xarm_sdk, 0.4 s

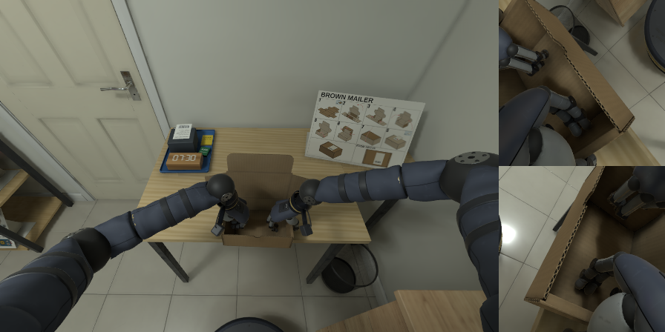R 459 -127 25, -2 -27 -96, 18 95 -27, 50, tips 15 14 124, 24 79 125, 6 80 125, -10 40 66, -21 39 59. L 463 72 55, 15 46 -88, 1 88 47, 27, tips 13 -26 123, 24 -67 124, 6 -68 124, -10 -42 59, -22 -41 54. Base. Head 0 48. Camera 124 0 718, 67 0 -74, 0 -100 0
right.set_servo_cartesian([459.0, -127.0, 25.2, -164.3, 1.5, 169.5])
right.set_gripper_position(441)
right.move_thumb(14.9, 14.4, 124.2)
right.move_index(23.6, 78.7, 124.7)
right.move_middle(6.2, 79.6, 125.2)
right.move_ring(-10.0, 39.9, 65.8)
right.move_little(-21.2, 39.5, 59.2)
left.set_servo_cartesian([463.3, 71.6, 55.1, 152.0, 7.5, 175.5])
left.set_gripper_position(235)
left.move_thumb(12.7, -26.0, 122.8)
left.move_index(23.8, -67.4, 124.3)
left.move_middle(6.3, -67.7, 124.1)
left.move_ring(-10.2, -41.5, 59.3)
left.move_little(-21.6, -40.6, 53.9)
base.move(0.0, 0.0, 0.0)
head.move(-0.1, 47.9)

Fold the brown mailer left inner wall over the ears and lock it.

right.set_servo_cartesian([458.0, -129.9, 8.4, -162.1, 1.6, 169.5])
right.set_gripper_position(529)
right.move_thumb(15.2, 17.2, 124.4)
right.move_index(24.7, 103.1, 123.5)
right.move_middle(6.2, 80.0, 126.0)
right.move_ring(-10.1, 39.8, 65.8)
right.move_little(-20.8, 39.5, 59.1)
left.set_servo_cartesian([464.3, 73.4, 55.0, 159.4, 18.0, 172.8])
left.set_gripper_position(0)
left.move_thumb(18.2, -54.9, 114.0)
left.move_index(21.4, -50.1, 119.9)
left.move_middle(5.3, -52.8, 119.6)
left.move_ring(-10.2, -42.5, 58.3)
left.move_little(-21.4, -40.6, 53.3)
head.move(-0.2, 48.0)
